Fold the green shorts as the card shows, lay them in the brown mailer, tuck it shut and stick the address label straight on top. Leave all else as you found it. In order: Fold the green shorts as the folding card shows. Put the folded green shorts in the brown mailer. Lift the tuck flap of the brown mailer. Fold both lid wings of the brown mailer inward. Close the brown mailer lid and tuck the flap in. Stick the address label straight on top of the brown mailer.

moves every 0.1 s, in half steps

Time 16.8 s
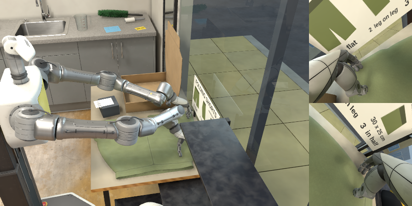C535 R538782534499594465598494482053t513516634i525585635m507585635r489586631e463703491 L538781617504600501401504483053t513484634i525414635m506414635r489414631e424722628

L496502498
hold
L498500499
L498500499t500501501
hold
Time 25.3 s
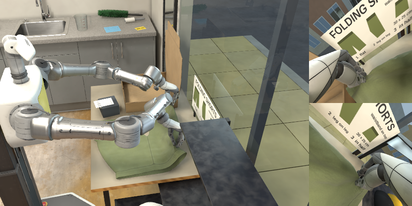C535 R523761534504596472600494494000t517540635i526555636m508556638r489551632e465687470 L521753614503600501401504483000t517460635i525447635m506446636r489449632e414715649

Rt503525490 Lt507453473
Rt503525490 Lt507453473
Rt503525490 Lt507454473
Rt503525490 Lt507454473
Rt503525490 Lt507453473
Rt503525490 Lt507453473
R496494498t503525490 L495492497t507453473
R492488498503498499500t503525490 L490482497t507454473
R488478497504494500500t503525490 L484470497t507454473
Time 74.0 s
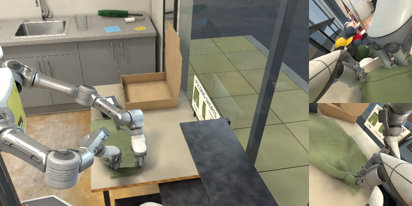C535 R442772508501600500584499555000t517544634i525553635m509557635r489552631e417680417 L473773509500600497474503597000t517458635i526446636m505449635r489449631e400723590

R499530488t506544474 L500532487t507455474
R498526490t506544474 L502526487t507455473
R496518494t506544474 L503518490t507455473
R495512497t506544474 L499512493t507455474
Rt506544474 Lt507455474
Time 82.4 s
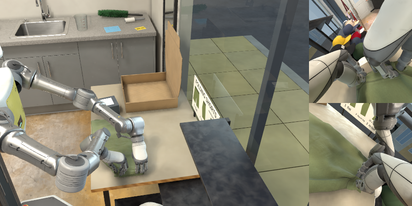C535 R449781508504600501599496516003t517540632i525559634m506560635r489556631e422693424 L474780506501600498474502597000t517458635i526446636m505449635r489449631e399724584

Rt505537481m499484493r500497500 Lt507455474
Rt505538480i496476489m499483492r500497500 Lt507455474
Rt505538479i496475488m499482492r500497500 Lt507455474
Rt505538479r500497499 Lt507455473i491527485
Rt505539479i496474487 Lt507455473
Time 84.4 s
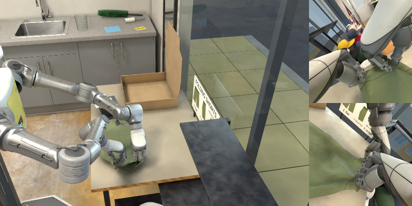C535 R449766511504600496599497515000t517541633i526557636m506557638r489551631e424685428 L472765513501600494474506596000t517458635i526446636m505449635r489449631e400722596

R496484507t506542476 L498484504t507455473
R497490505t506543476 Lt507455473
Rt506543476 Lt507455474
Rt506543476 L496496503t507455474
Rt506543476 Lt507455474
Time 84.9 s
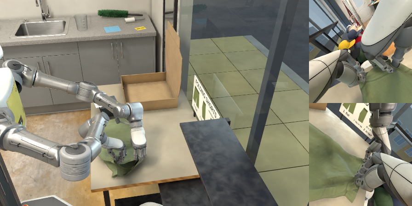C535 R449765512504600495599497515000t517542633i526557636m507557638r489551631e424684429 L472764513500600493474507596000t517458635i526446636m505449635r489449631e400721597

Rt506543476 Lt507455473
Rt506543476 L497498501t507455473
R498500499t506543476 L497500501t507455473
R497506496t506543476 L497508496t507455474
R499516493502498501500t506543475i492471485 L495518491503500499500t507455474
R499526488506498501500t506543475 L495530487504500500500t507455474
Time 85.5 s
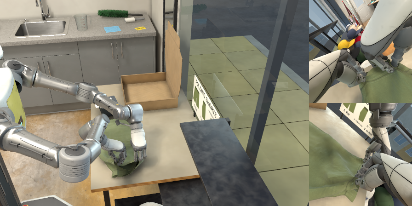C535 R449767511504600496599497516000t517542634i526557636m507558638r489551631e424684428 L472766512500600494474505596000t517458635i526446636m505449635r489449631e400721595

R499534484506498501500t506543475 L497536483505500498500t507455473
R496536485506498501500t506543475 L500540482505500498500t507455473
R496536489504500500500t506543475 L500538482504500500500t507455474
R496534494503500499500t506543475 L501534485t507455474m500513493
R495530497t506543475 L501528485t507455474
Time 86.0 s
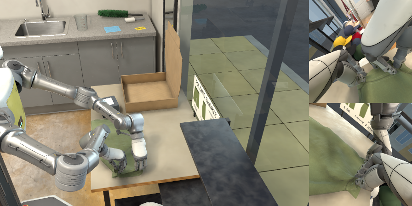C535 R449776507503600500599497516000t517542634i526557636m507558638r489551631e421690423 L473776507500600498474502597000t517458635i526446636m505449635r489449631e400723587

R496520500t506543475 L501522489t507455473
R496514500t506543475 L499514493t507455473
R496506500t506543475 Lt507455473
Rt506543475 Lt507455473
Rt506543475 Lt507455473
Rt506543475 Lt507455473
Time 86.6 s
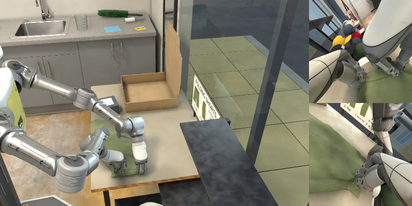C535 R449779507503600501599497516000t517542634i526557636m507558638r489551631e421692423 L474780505500600498474502597000t517458635i526446636m506449635r489449631e399724584

Rt506543475 Lt507455473
Rt506542476i492472486r500501500 Lt506456475i491526486m499513493
R493500501t503528487i495483492m498489493r500507501 L500496500t503470485i495515492m500503496r500493501
R489498499t499504497i498503498m499507498r500512500 L502492501t500496496i499495499m500487500r500488501
R487494498t498487500i500515499m499515497r500524502 L502488501t498513500i500484501m501481501r500476502
R487492498499496502500t497484501i504518500m500514498r500517500 L501486503t497517500i498482499m500483500r500483500
R488486501499494502500t497482501i503515498m500512498r500510499 L501484503t497518501i498483499m500487500r500490499
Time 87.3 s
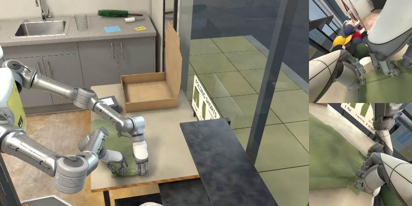C535 R447779507503600500598497517021t516533633i524570636m506570635r489572633e421692423 L475778505500600498474502597018t516466634i526433636m507432635r489428633e400723583

R490484502499492502500t499493501i501505500m500504500 L500482504t499507500i499493499m500494500
R492480503500492500500t500499500i500499499 L500480504
R492480503500492500500 L497480505t500499501i500501501
R495480502499494502500i499498500m500499500 L497480505
R496480503499496502500t500501500 L496484507i500501500
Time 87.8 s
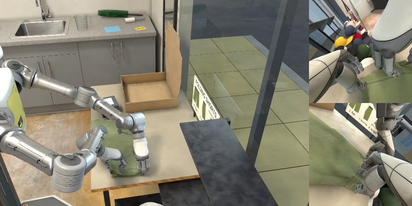C535 R445774507502600500597498524031t515527634i525574635m506574635r489574631e420688421 L475774506500600498474502597031t515473634i525426636m507426635r488426631e401721585

R496484503500496500500 L496486507t500499500
R496488503 L496490505
hold
L497496501
hold
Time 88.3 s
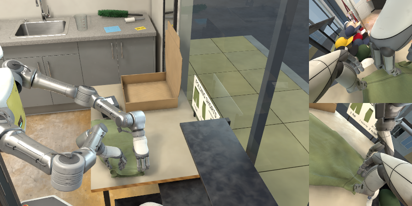C535 R445772507502600500597498526030t515528634i525574635m506574635r489574631e420686420 L475772507500600498474502597030t515473634i525426635m507426635r488426631e401721586

hold
R495492506500494500500t500497500i500503500m500502500r500503500 L495494511t500502500i500498500m500498500r500497500
R493486510500490500500t499494500i500506500m500506500r500507500 L495488520t499505500i500494500m500495500r500494500
R488482514500486500500t498491500i500509500m500509500r500510500 L494482530t499509499i500491500m500492500r500491500
R486478520500480500500t498490500i500511500m500511500r500511500 L495480538t498510499i500489500m500490500r500490500
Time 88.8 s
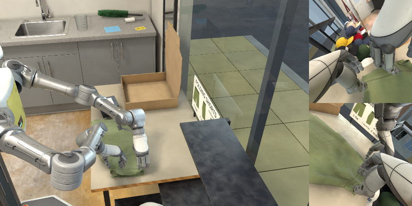C535 R444770509502600500595498532041t514522634i525579635m506580635r488580631e419685420 L475770510501600498474502597040t514477634i525421635m507421635r488420631e401721589

R486478524500478500500t498489500i500511500m500511500r500511500 L495480542t498511500i500489500m500489500r500489500
R485480526500478500500t498489500i500511500m500511500r500511500 L495482542t498511500i500489500m500489500r500489500
R485482526500478500500t498489500i500511500m500511500r500511500 L495484542t498511500i500489500m500489500r500489500e501490534
R486482529500478500500t498489500i500511500m500511500r500511500 L493486541t498511500i500489500m500489500r500489500
R485486531502478501500t498489500i500511500m500511500r500511500 L493486541t498511500i500489500m500489500r500489500
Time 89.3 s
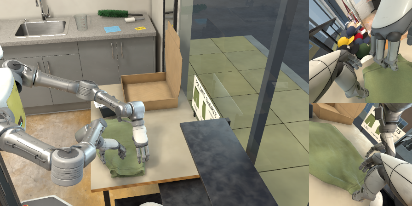C535 R441765515502600500586498550075t511506634i525597635m506597635r488598631e420681421 L474766521501600498474502597074t511494634i525403635m507404635r488403631e400720600

R485488531500478500500t498489500i500511500m500511500r500511500e510484516 L493488541t498511500i500489500m500489500r500489500
R485490531500480500500t499492500i500508500m500508500e511490519 L495492542t499509500i500492500m500491500r500491500
R486492533500480500500e512496521 L495494542
R484494537502478501500e512496521 L493496541502500501500
R487494536500478500500e513498524 L493496541
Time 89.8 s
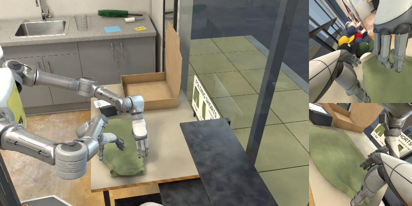C535 R437763524501600501575498567098t509494634i525609635m506608635r488609631e423678426 L473764531501600498474502597099t509507634i525392635m507392635r488391631e398721609

R487498536500478500500e514500527 L491498540
R485500539500478500500 L493500541
R484500541500478500500 L493500541
R485504544500478500500 L493504541
R484506546502478501500 L492506543
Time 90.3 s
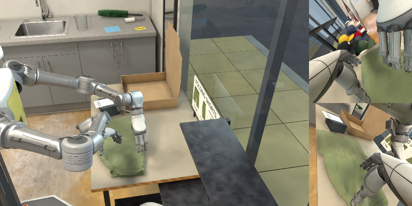C535 R434764534501600501560499580098t509494634i525609635m506608635r488609631e427678434 L472765542501600499474501597099t509507634i525392635m507392635r488391631e396722617

R483508548502478501500 L491506540
R482510549500480500500 L491508540
R483512552500480500500 L493508541
R484514555500478500500 L492510543
R484516555500478500500 L491512540
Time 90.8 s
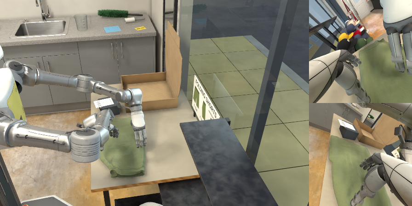C535 R430767547500600501542499591098t509494634i525609636m506608635r488609631e431680446 L470768553501600499474501597099t509507634i525392635m507392635r488391631e392724624

R484516550500480500500 L491514536
R485514544503484499500 L493510532
R490510535503488499500 L493508523
R491508522500492500500 L495506515
R495504511500496500500
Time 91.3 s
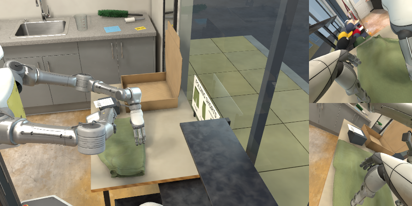C535 R428771558500600501530499595098t509494634i525609636m506608635r488609631e434682456 L469771560500600499474502597099t509507634i525392635m507392635r488391631e389726628

L498500504
R498498499
hold
hold
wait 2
L499498497
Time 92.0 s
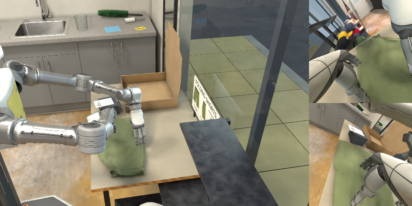C535 R428771558500600501529499596098t509494634i525609636m506608635r488609631e434682457 L469771561500600499474501597099t509507634i525392635m507392635r488391631e389726629

hold
hold
hold
R503510499 L493508501
R507522499 L489520499500504500500
